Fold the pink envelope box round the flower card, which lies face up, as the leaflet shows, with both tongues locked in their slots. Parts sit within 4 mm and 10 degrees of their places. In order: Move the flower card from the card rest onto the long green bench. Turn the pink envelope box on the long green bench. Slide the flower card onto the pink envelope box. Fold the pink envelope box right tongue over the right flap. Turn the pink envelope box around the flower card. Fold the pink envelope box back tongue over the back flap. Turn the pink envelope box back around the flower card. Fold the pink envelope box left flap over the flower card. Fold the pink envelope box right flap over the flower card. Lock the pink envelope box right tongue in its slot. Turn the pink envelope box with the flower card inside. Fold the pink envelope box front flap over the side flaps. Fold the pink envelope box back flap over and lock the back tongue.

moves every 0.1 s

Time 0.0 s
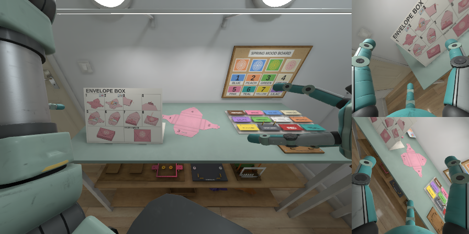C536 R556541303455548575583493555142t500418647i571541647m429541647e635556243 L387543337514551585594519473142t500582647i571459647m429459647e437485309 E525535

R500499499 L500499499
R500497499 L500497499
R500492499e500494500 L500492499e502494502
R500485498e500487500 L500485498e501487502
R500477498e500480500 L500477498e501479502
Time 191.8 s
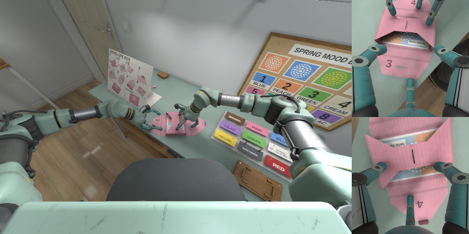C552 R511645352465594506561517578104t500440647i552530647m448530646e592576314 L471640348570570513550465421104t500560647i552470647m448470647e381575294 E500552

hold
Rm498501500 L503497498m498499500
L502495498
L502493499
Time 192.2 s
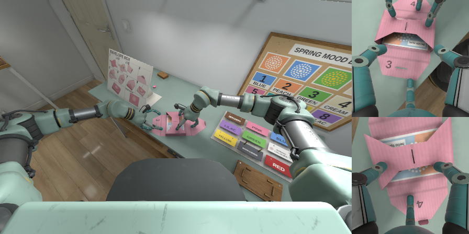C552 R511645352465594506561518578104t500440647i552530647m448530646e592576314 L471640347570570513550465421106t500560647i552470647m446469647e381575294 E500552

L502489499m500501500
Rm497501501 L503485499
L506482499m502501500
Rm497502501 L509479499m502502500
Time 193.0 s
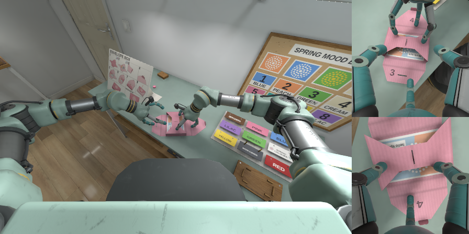C552 R511645352465594506561517578104t500440647i552530647m448530647e592576314 L478626348570570513550465421105t500560647i552470647m448470647e382569298 E500552

L531480500m503502500
L532484500m499500500e519492519
L531492499m498499500
L529498499
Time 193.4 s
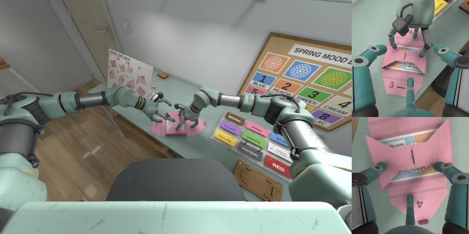C552 R511645352465594506561517578104t500440647i552530647m448530647e591576314 L490621348571570513549465421104t500560647i552470647m448470647e388566304 E500552

R501500497501500505500m497502499 L526504496501501500500
R503497497502500512500 L522506494503503501500
R506495496503500518500 L520508491507506501500
R509493496503500522500 L518510487511510502500
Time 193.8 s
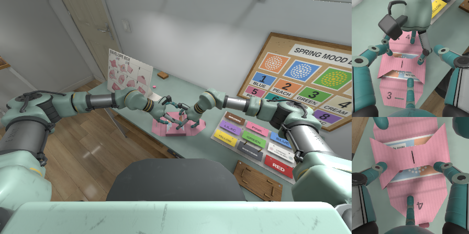C552 R512644351453588508558524578105t500440647i552530647m447531646e597578310 L498624346571569513546470416105t500560647i552470647m448470647e394567308 E500552

R510493496503500523500 L515514483514513502500
R510494497504500523500m499500501 L511516483515515503500
R509494497504500523500 L507516483515515503500
R509495497504500522500m498500501 L504515483515515503500
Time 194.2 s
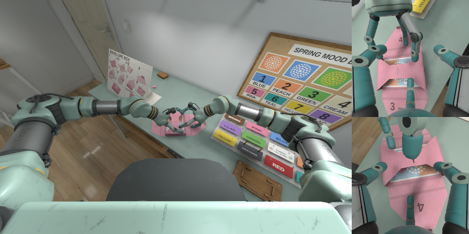C552 R514641351430571512549535580105t500440647i552530647m448531646e607586300 L502630340571570513529488405105t500560647i552470647m448470647e396570309 E500552

R509494497503501517500 L500513485514514503500
R510491498502501510500 L499511487513513502500
R517487499501500503500 L498507490512511502500
R530484501500500499500m500499500 L497505491510510502500
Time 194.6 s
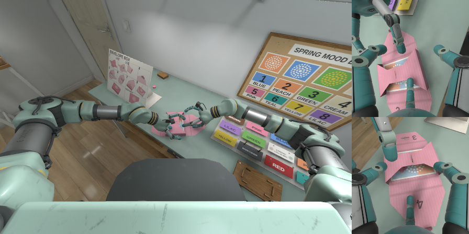C552 R519637351423563513546539580106t500440647i552530647m446531647e612589293 L501634336571570514514505401104t500560647i552470647m449470647e396572308 E500552

R541485504499500496500m501499500 L497503492509510502500
R546488507499500494500m502499500 L498503493509510502500
R545494508499500493500 L498503493509509502500m496499500
R542502507499500495500 L498503493509509501500
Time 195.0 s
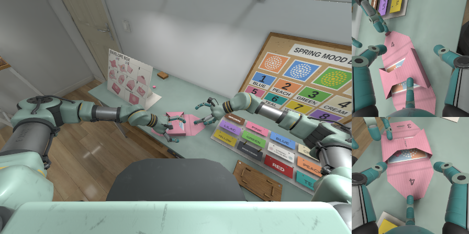C552 R536634354428569513549536580105t500440647i552530647m447530647e619582290 L500636334570570513501517402103t500560647i552470647m450470647e395571308 E500552

R532506504 L498502494508507501500
R518504501500500499500 Lm495499500
L500500497m495499499
hold
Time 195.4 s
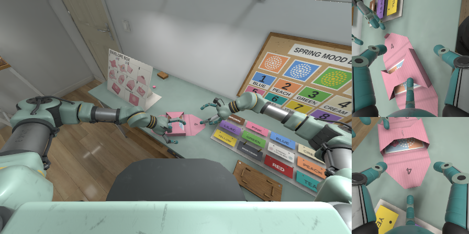C552 R543636354429569512549536580105t500440647i552530647m447530647e621581288 L500636333570570514496523403104t500560647i552470647m449470647e394571308 E500552

Lm495499499
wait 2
Lm495500500
R498499499
hold
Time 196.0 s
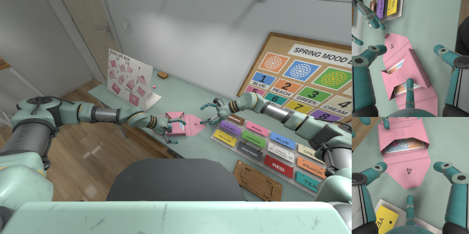C552 R543636354429569512549536580105t500440647i552530647m447530647e621581288 L500636332571570514496523403105t500560647i552470647m448469646e394571308 E500552

hold
hold
R492496498500500499500 L496492501497498499500m495501500
R485494497499500497500 L493486503495495499500
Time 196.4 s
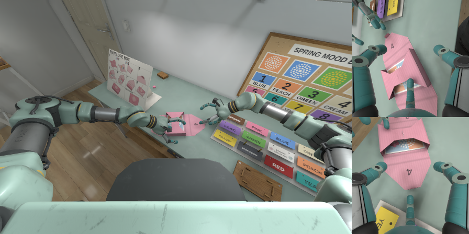C552 R541636354430570512549536579105t500440647i552530647m447530647e621581288 L499635333571570513498521402106t500560647i552470647m445470647e394571308 E500552

R480493497499500496500 L489485507491492498500m497501500e495485500
R479494497499500496500 L486489509488489498500m502500500e493488498
R479495496500500497500 L484493511487487497500m504500500e492492496
R479495497500500496500 L483494511486486497500
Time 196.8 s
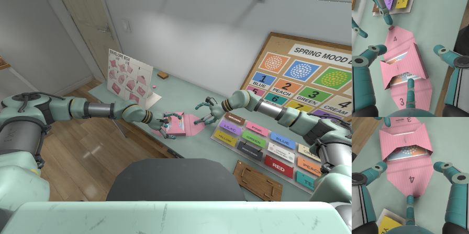C552 R534634353433573511551534579105t500440647i552530647m447530647e618580292 L494632337571570513512506401106t500560647i552470647m446470647e391566307 E500552

R479497497499500496500 L480496512486486497500
R478499497499500495500 L477498511486486497500m501500500
R478502496499500495500 L470502511486486498500
R478503496499500495500 L464505510486486498500
